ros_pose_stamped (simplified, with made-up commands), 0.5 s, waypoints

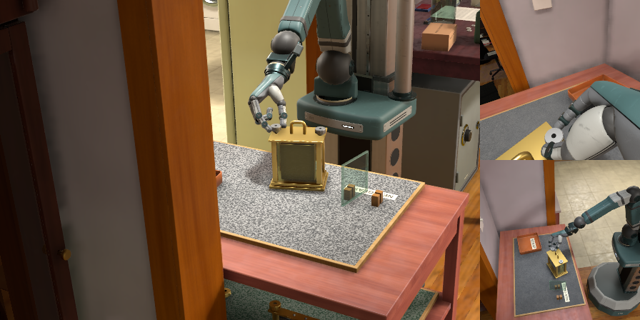R 628 185 163, 34 66 -67, 84 -54 -10, 10, tips 15 29 125, 15 65 126, 7 44 74. Base. Camera 2008 1218 897, -69 -58 -43, -62 78 -5
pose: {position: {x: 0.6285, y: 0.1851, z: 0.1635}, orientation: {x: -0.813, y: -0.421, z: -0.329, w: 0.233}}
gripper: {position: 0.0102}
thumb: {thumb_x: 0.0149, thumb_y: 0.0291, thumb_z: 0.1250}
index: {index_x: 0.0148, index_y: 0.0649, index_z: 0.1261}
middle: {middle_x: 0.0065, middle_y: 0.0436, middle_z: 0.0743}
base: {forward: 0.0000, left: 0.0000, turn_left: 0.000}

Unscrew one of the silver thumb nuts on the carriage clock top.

pose: {position: {x: 0.6316, y: 0.1876, z: 0.1655}, orientation: {x: -0.716, y: -0.689, z: -0.042, w: 0.104}}
gripper: {position: 0.0000}
thumb: {thumb_x: 0.0169, thumb_y: 0.0421, thumb_z: 0.1210}
index: {index_x: 0.0176, index_y: 0.0490, index_z: 0.1217}
middle: {middle_x: 0.0066, middle_y: 0.0437, middle_z: 0.0690}
base: {forward: 0.0001, left: 0.0000, turn_left: 0.000}
